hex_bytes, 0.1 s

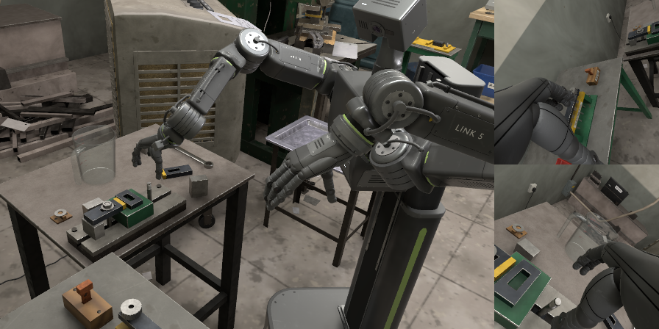R -207 623 962, -11 99 -3, -79 -7 61, 66, tips 12 0 105, 20 78 106, 6 79 105, -8 35 54, -18 34 47. L 117 395 559, 0 100 0, 100 0 9, 81, tips 13 10 103, 18 -89 104, 3 -90 105, -11 -90 102, -24 -88 86. Base. Camera 1548, 4 52 85, 100 -8 0

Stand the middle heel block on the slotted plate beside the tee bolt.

8008008008008008002CF8008008008008008008008008008007F3810800800800800800800800800800000800800800800800800800800800800800800800800800800800800
